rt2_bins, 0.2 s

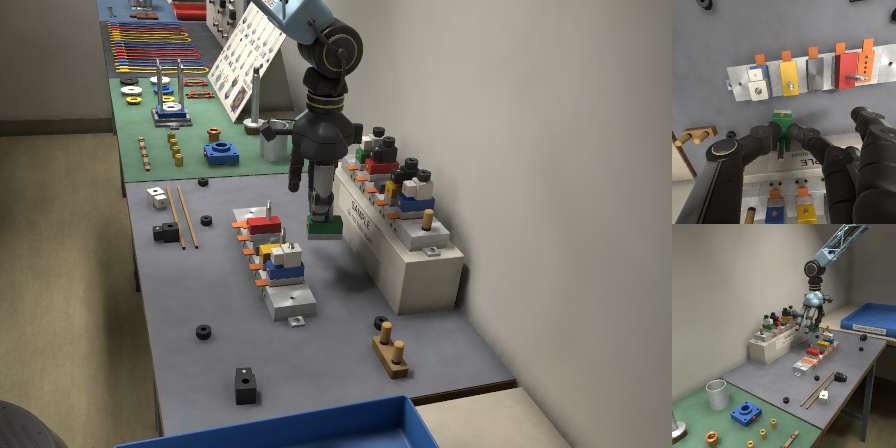R 629 -431 153, 0 0 -100, 55 84 0, 6, tips 0 -15 177, 30 96 176, 0 14 179, -30 101 174. Camera -73 -1199 681, 62 63 -47, 74 -66 9

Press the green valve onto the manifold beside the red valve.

0 128 167 144 128 128 138 255 128 128 128 128 127 129 128 128 128 128 128 128
